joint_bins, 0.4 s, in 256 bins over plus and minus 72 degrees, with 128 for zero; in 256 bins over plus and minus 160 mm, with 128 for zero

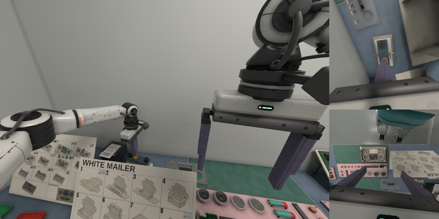R joints 129 24 -94 98 -53 97 -104, 367 -63 1179, 0 0 -100, 0 100 0, 128. L joints 96 41 -105 67 -82 82 -66, 574 326 930, 0 0 -100, -100 1 0, 0. Torso joints 382. Base. Camera 158 27 1388, 88 28 -38, 30 -95 0

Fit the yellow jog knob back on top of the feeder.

128 128 128 128 128 128 128 255 129 129 128 129 128 129 129 0 128 128 128 128
